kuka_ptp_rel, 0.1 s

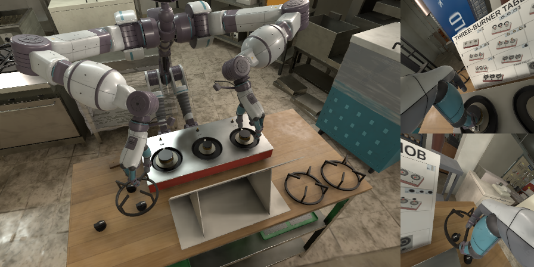R joints 141 46 -115 102 -115 84 -77, 814 -285 152, 1 0 -100, 70 -71 1, 24, tips 22 28 153, 24 88 155, 9 56 79. L joints 139 46 -110 116 62 -79 94, 741 168 152, 0 1 -100, -94 -34 -1, 44, tips 22 -15 154, 22 -105 155, 8 -54 93. Torso joints 404. Base. Camera 1336 -237 817, -68 22 -70, 33 94 -2

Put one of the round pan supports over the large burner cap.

R: PTP_REL {A1 1.25, A2 1.07, A3 0.29, A4 3.45, A5 0.55, A6 1.81, A7 1.55}
R: GRIP(8.4)
L: PTP_REL {A1 -0.08, A2 1.94, A3 -0.29, A4 -2.49, A5 1.29, A6 5.43, A7 -8.87}
L: GRIP(40.5)
L: SET_thumb({thumb_x 0.0, thumb_y -3.2, thumb_z 0.0})
L: SET_index({index_x 0.0, index_y -3.5, index_z 0.2})
SET_torso({t1 -1.1})
